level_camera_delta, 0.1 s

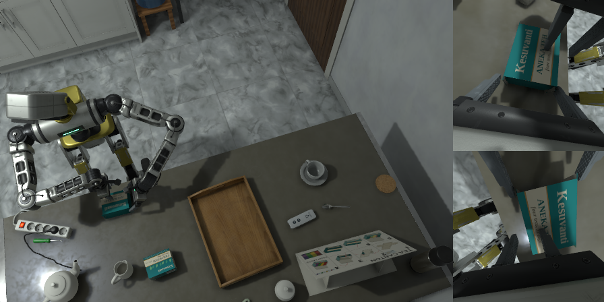R -653 1699 617, 0 100 0, 26 0 -97, 44. L -554 1722 593, -62 77 -17, -26 0 97, 110. Base. Camera 1784, -4 90 44, 100 4 0

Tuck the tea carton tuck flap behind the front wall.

R499510500501500500499 L500500500500499500500 B500500500
